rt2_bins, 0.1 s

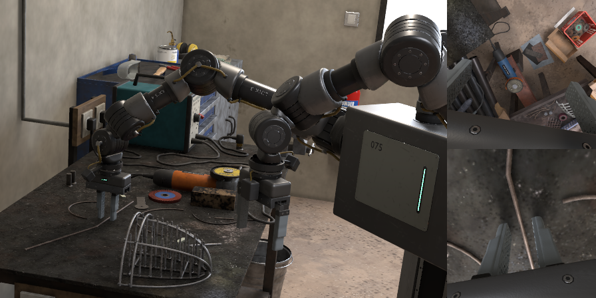R 495 -657 18, 0 0 -100, 62 -79 0, 26. L 455 -42 197, 0 0 -100, 0 100 0, 110. Camera 1280 993 728, -55 -79 -27, -83 55 8

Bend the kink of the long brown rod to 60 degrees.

0 128 128 126 128 128 128 194 128 128 128 128 128 128 0
